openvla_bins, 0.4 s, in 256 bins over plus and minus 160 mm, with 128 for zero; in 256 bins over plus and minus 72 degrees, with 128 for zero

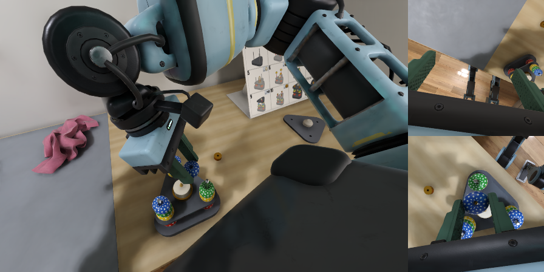R -28 58 291, 38 66 65, -16 74 -65, 35. L -375 -46 100, 0 67 75, 79 -46 41, 110. Base. Head -38 48. Camera 430, 0 -67 -75

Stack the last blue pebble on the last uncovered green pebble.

127 131 126 127 126 125 60 128 128 128 128 128 128 255 128 128 128 128 128
